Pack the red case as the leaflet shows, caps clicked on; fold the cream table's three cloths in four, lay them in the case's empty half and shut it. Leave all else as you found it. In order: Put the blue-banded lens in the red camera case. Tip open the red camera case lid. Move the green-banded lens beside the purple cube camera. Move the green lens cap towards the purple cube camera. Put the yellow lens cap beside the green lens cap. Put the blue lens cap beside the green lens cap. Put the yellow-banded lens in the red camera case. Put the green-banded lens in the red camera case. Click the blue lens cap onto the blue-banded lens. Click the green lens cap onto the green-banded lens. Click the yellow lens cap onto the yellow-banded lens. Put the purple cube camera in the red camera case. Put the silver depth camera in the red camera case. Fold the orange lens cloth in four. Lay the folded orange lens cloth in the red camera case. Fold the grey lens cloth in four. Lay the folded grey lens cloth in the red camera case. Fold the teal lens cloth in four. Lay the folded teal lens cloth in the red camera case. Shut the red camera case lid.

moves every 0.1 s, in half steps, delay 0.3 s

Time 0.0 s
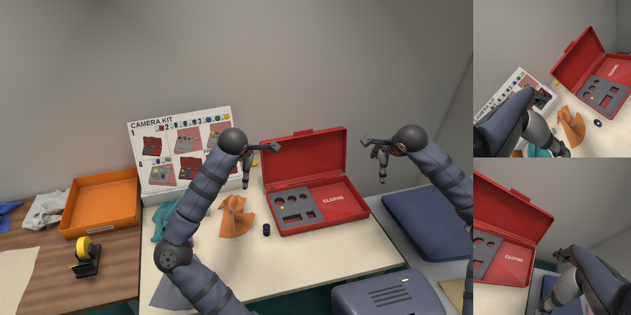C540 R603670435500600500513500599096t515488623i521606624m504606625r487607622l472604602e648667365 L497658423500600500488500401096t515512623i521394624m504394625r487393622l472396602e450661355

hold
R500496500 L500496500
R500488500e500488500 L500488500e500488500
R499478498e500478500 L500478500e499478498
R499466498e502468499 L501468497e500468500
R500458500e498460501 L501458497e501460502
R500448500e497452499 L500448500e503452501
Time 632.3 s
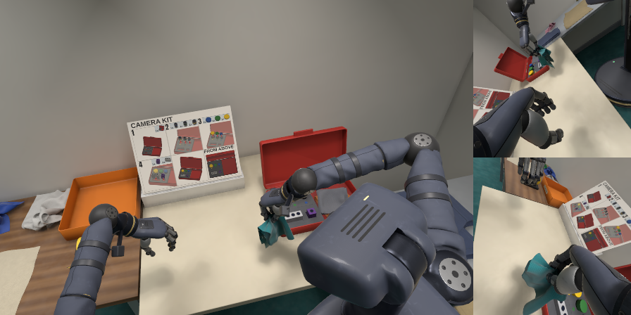C540 R519699409508600495416509553000t516547622i522559627m504555625r487549622l472551609e614632409 L428699383500600500407500462041t515481624i521425625m504425625r487426622l473423610e410658300

R563502507495522496500
R563504507495520496500
R563506507494520494500
R563506507494520494500e547504477
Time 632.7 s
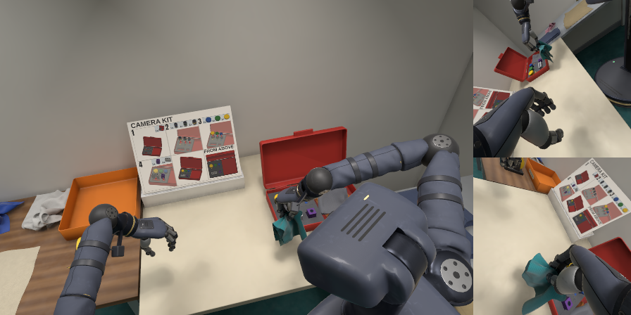C540 R531699410510599491425513565000t516547622i522559627m504555625r487549622l472551609e622632407 L428699383500600500407500462041t515481624i521425625m504425625r487426622l473423610e410658300

R563504507495520496500e549506474
R563504507494518497500e553512472
R565506506494520497500e550514471
R565506506494520494500
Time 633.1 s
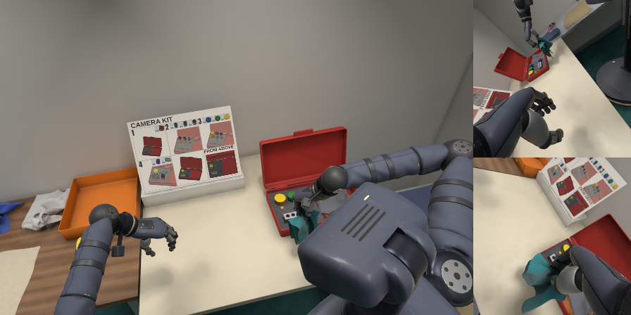C540 R546701411511598485438518576000t516547622i522559627m504555625r487549622l472551609e636634401 L428699383500600500407500462041t515481624i521425625m504425625r487426622l473423610e410658300

R563506507494520494500
R563504507495520496500
R563504507495520496500
R563506507495520496500
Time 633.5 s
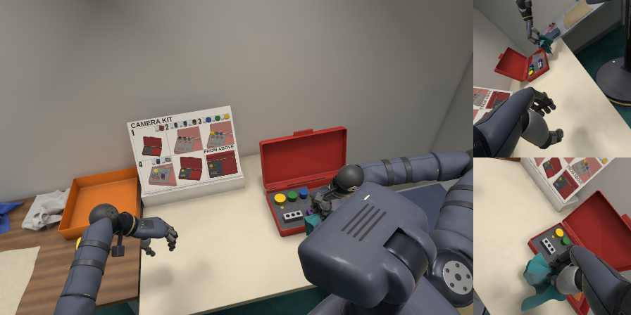C540 R560702413511597479451523584000t516547622i522559627m504555625r487549622l472551609e647638394 L428699383500600500407500462041t515481624i521425625m504425625r487426622l473423610e410658300

R563508507494520497500
R563508507493518495500
R563514507493518495500
R558522507493516495500
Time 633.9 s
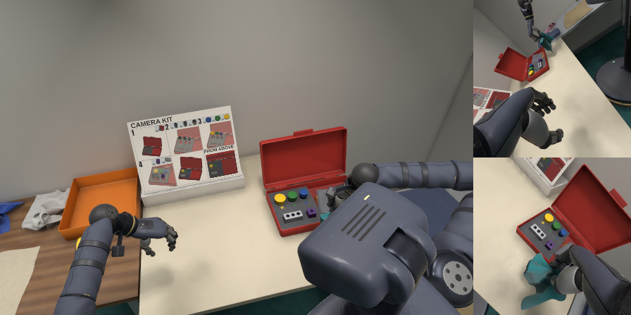C540 R573703414510596474464528589000t516547622i522559627m504555625r487549622l472551609e657644386 L428699383500600500407500462041t515481624i521425625m504425625r487426622l473423610e410658300

R556530506493514495500
R549536508492510498500
R537530505493508499500
R524520503496506497500
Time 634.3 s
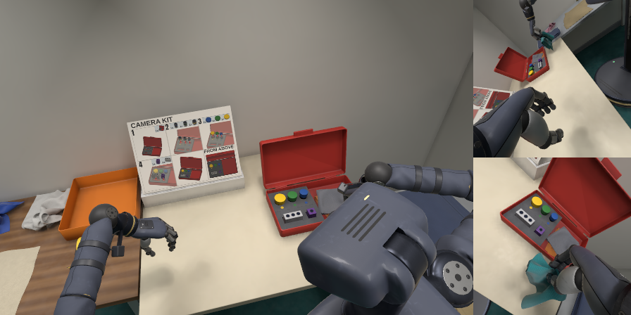C540 R585707415509594468475533591000t516547622i522559627m504555625r487549622l472551609e662648380 L428699383500600500407500462041t515481624i521425625m504425625r487426622l473423610e410658300

R510510502
R503504501499500498500
hold
hold
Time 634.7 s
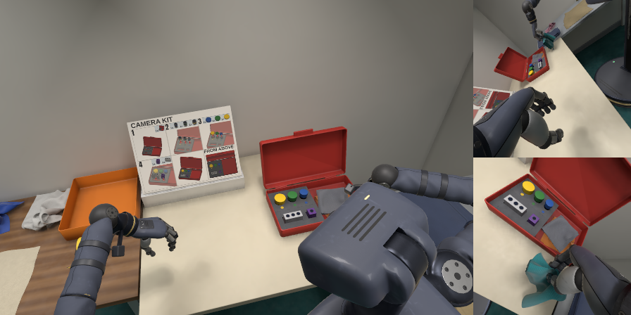C540 R592712416509593464481537591000t516547622i522559627m504555625r487549622l472551609e665652375 L428699383500600500407500462041t515481624i521425625m504425625r487426622l473423610e410658300

hold
hold
hold
hold
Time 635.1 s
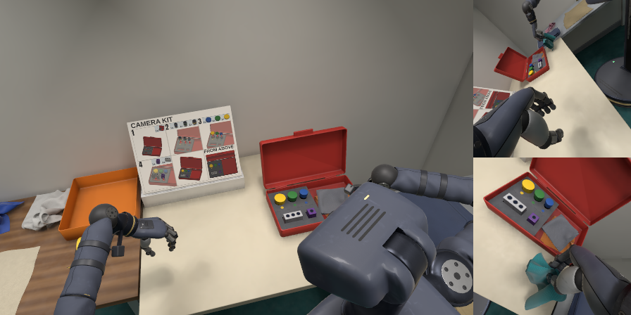C540 R592713416509593463481538591000t516547622i522559627m504555625r487549622l472551609e665652375 L428699383500600500407500462041t515481624i521425625m504425625r487426622l473423610e410658300

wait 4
R499506503
R497514506
R494522510
R494524514
R495522521
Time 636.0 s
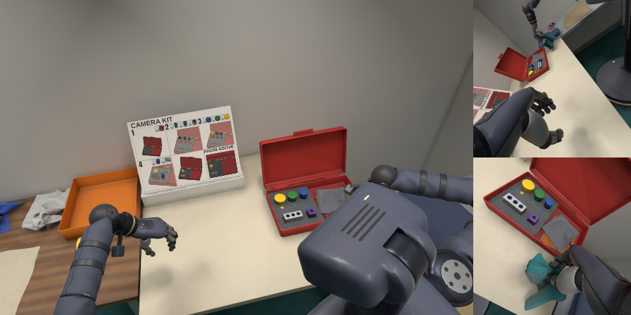C540 R592714417509593463481538591000t516547622i522559627m504555625r487549622l472551609e665652376 L428699383500600500407500462041t515481624i521425625m504425625r487426622l473423610e410658300

R495518525
R493514529
R493510529
R494506531
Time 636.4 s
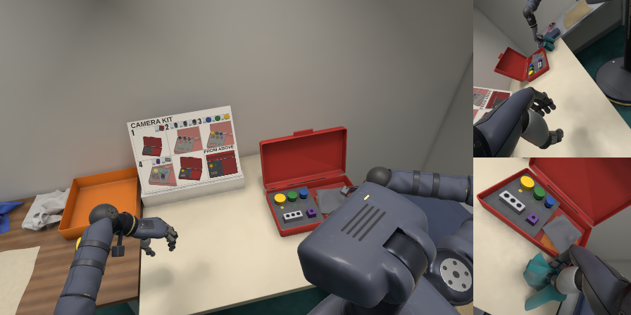C540 R591719421509593463481538591000t516547622i522559627m504555625r487549622l472551609e662651380 L428699383500600500407500462041t515481624i521425625m504425625r487426622l473423610e410658300

R494504531
R494504531
R494506531501500502500
R494504531
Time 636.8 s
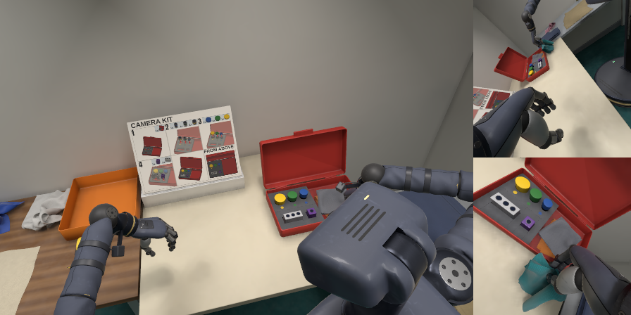C540 R589721427509593463481538591000t516547622i522559627m504555625r487549622l472551609e659650384 L428699383500600500407500462041t515481624i521425625m504425625r487426622l473423610e410658300

R494504531
R494504531
R494504531
R492502532499500498500
